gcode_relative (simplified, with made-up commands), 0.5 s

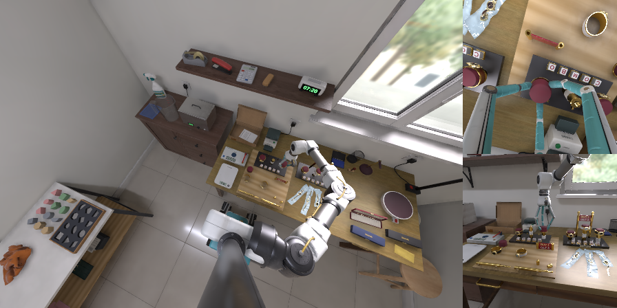R 614 -197 103, 0 0 -100, 19 98 0, 43, tips 0 -27 199, 25 14 199, -24 14 199. Base. Camera 35 14 1258, 39 17 -91, 38 -92 -1

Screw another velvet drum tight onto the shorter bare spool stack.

G91 G1 X-0.2 Y-0.2 Z-0.2 A0.0 B0.1 C-22.9 S27.9
